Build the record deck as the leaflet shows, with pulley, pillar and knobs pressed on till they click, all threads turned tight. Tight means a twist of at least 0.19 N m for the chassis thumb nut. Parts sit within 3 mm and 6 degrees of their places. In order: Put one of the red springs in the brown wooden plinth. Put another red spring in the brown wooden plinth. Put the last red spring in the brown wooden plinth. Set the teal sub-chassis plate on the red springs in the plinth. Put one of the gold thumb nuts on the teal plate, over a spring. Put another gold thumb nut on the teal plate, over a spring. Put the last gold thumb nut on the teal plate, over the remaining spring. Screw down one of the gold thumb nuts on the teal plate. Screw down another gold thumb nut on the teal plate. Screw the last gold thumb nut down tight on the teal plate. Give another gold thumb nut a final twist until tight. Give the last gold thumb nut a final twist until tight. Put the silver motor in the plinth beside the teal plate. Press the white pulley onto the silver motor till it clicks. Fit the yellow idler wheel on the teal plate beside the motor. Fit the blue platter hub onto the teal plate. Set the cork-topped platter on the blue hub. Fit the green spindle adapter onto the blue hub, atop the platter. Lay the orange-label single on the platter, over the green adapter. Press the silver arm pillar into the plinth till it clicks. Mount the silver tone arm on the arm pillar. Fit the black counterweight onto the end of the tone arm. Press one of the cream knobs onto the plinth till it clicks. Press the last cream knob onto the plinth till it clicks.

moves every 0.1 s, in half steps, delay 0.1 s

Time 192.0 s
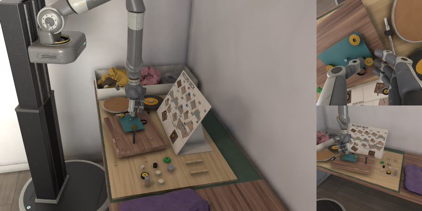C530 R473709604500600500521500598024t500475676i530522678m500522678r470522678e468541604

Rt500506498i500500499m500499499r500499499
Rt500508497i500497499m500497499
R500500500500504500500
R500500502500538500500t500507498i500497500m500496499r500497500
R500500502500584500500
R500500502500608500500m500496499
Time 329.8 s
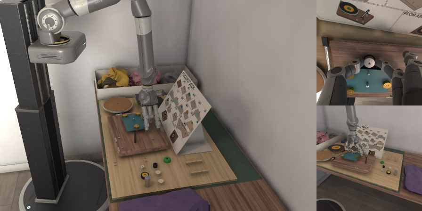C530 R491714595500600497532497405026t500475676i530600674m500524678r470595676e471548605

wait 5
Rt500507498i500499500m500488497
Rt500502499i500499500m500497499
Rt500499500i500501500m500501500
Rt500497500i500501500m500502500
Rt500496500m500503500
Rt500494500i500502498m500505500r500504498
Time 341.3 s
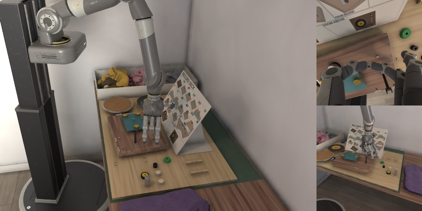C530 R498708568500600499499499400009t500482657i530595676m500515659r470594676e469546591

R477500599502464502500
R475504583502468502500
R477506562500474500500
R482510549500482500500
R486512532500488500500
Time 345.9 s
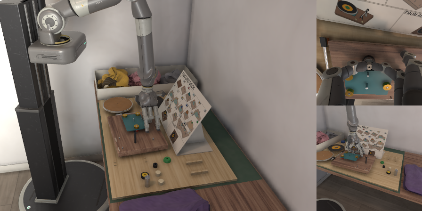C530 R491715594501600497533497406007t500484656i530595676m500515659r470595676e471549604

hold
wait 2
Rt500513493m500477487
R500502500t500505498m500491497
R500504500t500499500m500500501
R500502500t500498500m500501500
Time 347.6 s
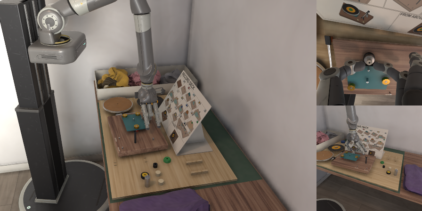C530 R491711594501600497533497406019t500478657i530615665m500520660r470613666e470545605

Ri500506495m500496501
R500500498500500498500t500504500m500496500r500503498
Rt500503500m500495500
R500500500500500500500t500503500m500495500
Rt500503500m500495500
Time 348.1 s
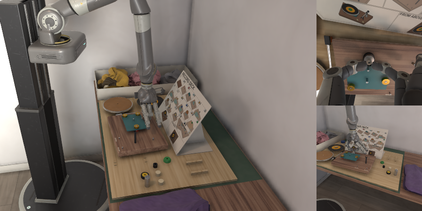C530 R490711594501600497533497406008t500483658i530624657m500515660r470626656e470545604

Rt500504500m500495500
Rt500504500m500495500
Rt500504500m500496500
Rt500504500
Rt500504497i500498502m500493496r500498501
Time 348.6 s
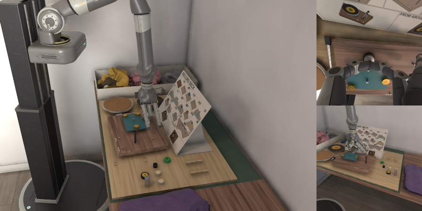C530 R491711594501600497533497406000t500488659i530624657m500508661r470625657e470545605

Rt500502498i500493506m500496498r500492507
Ri500493506m500496498
Ri500492506r500492506
R500504500i500493505r500497502
R500508500t500501499i500494505r500499501
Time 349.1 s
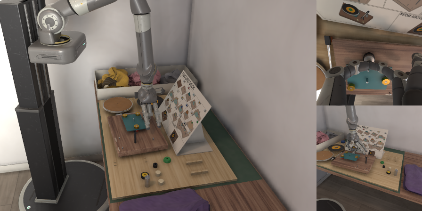C530 R491711594501600497533497406000t500488658i530615664m500508660r470615665e470546605

R500510500i500495503m500497498r500496503
R498512500t500504498i500498502m500493496r500497502
R498516500t500512494m500482489r500499500
R500520500t500517490i500496502m500473481r500497502
R500522498t500517490i500497502m500472481r500492505
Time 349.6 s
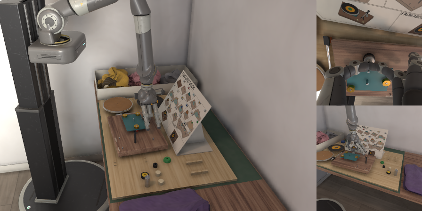C530 R491712594501600497533497406000t500489655i530612667m500506657r470613666e470546604

R498526498i500496502
R502502500i500493504m500473483r500492505
R500500498r500492504
Ri500493504r500493504
Ri500494503r500494503
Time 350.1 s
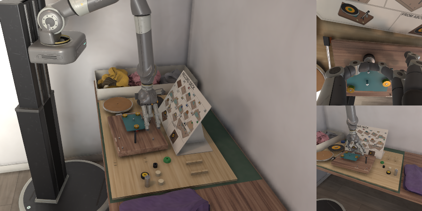C530 R491712594501600497533497406000t500490655i530602673m500506657r470601674e470547604

Rt500517490r500495502
Ri500496502
R500500500i500497501r500497501
Ri500497501m500473481
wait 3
R500500500
Rt500516490m500474481
hold
Rt500515489m500475480
Rt500512490i500501499m500478482r500501500
Rt500500496i500511494m500494492r500511494
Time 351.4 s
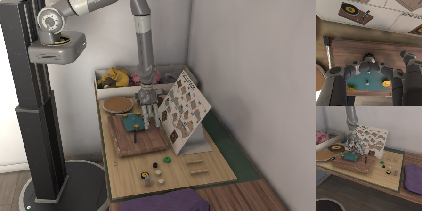C530 R491712595501600497533497406000t500490656i530595676m500506658r470595676e470546605

Rt500483503i500520489m500517501r500517491
Rt500474504i500521487m500529504r500522487
Rt500476504i500516489r500519487
Rt500485502i500513490r500513490
Rt500494500m500505500
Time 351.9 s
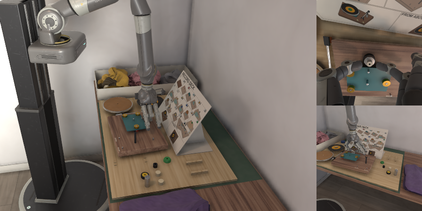C530 R491712595501600497533497406043t500466658i530620661m500532661r470620661e470547605

Rt500499500r500505496
Rt500501499m500499499
Rm500499500
Rt500502500m500499500
Rm500499500
Rm500499500r500502498
R498502498m500499500
R497498497m500499500
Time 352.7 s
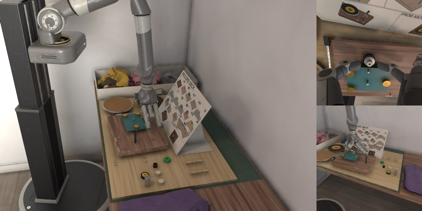C530 R491712594501600497533497406042t500466658i530625657m500532660r470623659e470547605

R499480494500502500500t500501500m500499500
R500466482500506500500m500499500
R498468453500516500500
R501480422500526500500
R500496396502534502500
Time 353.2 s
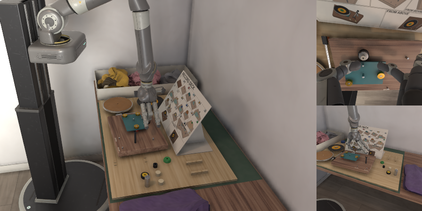C530 R490706585501600497521497402041t500467658i530625657m500531660r470623659e468541599

R501506381502538502500
R499514375502540500500
R500518377502540500500
R500522377500538500500
R502524377500540500500
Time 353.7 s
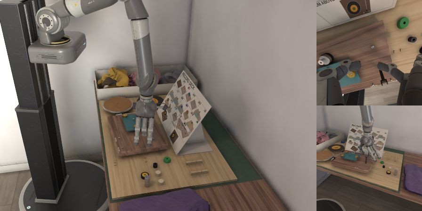C530 R490710551499600499484498401040t500467658i530625657m500531660r470623659e467548577

R500526379500540500500
R500526379500538498500
R500528379500538498500
R500526385500538498500
R500526398500534498500
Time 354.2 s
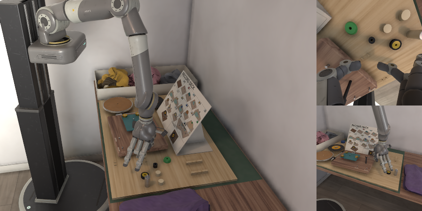C530 R491717521499600500452499412040t500467658i530625657m500531660r470623659e467560564

R501522412500528498500
R499518429500522498500
R501514447500516498500
R501508467498510500500
R500504484498506500500
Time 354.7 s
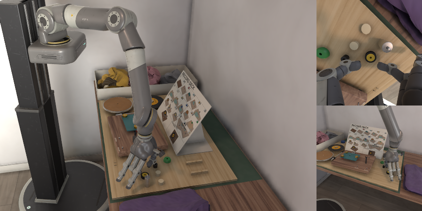C530 R491722501500600501434500425040t500467658i530625657m500531660r470623659e465573554

hold
R500500498
hold
R500500500
hold
hold
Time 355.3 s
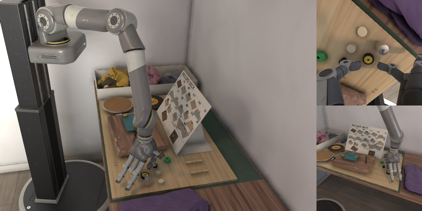C530 R491722499500600500432500426040t500467658i530625657m500531660r470623659e465575553

R502508502500506500500
R505518503500510500500
R504528501500508500500
R502530500
R498526500
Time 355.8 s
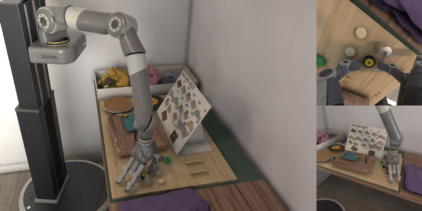C530 R491728500499600500429500430040t500467658i530625657m500531660r470623659e465580553

R500514500
R500506502
hold
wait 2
Rt500505500m500495500r500502498
hold
